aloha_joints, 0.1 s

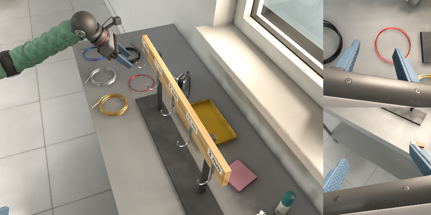R joints 47 32 -12 130 -110 99 -2, 670 -174 222, 52 59 -62, 82 -54 17, 110. L joints 42 52 -18 106 -134 89 27, 852 502 84, 64 5 -77, 8 -100 0, 60. Torso joints 462. Base. Camera 906 -415 755, 6 70 -72, 100 -8 0
[0.734, 0.905, -0.311, 1.846, -2.331, 1.560, 0.470, 0.54, 0.823, 0.566, -0.205, 2.273, -1.918, 1.726, -0.038, 1.00, 0.462, 0.000, 0.000, 0.000]

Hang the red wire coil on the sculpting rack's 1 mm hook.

[0.735, 0.895, -0.320, 1.827, -2.340, 1.546, 0.463, 0.18, 0.823, 0.566, -0.205, 2.273, -1.918, 1.726, -0.038, 1.00, 0.462, 0.000, 0.000, 0.000]
